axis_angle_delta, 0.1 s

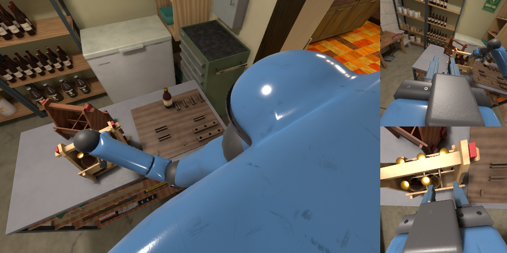R 581 -13 237, 48 -10 -87, -22 -98 0, 46. L 270 403 444, 96 -24 -13, -24 -97 5, 26. Base. Camera 78 -49 878, 37 -39 -84, -72 -69 0

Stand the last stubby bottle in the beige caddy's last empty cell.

right position: -1.7 -5.0 1.0; rotation: 0.02 1.00 0.00 1.4; gripper: 5.1
left position: 0.0 -0.1 0.0
base: 0.0 0.0 0.0
